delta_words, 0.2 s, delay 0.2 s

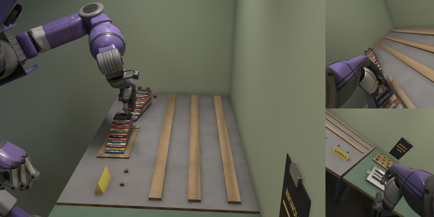R -305 435 680, 0 100 0, 100 0 -8, 16, tips 17 25 107, 17 69 108, 6 44 74, -10 40 66. L -119 478 1262, 0 100 1, -25 1 -97, 19, tips 15 -30 124, 23 -64 125, 6 -64 125, -10 -41 66. Base. Camera 558, 0 35 94, 100 0 0

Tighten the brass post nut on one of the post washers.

R right 0 tipaway 0 open 1t500500500i500499500m500500500r500500500 L right 1 ccw 42 close 1t500500500i501500500m500500499r500500500
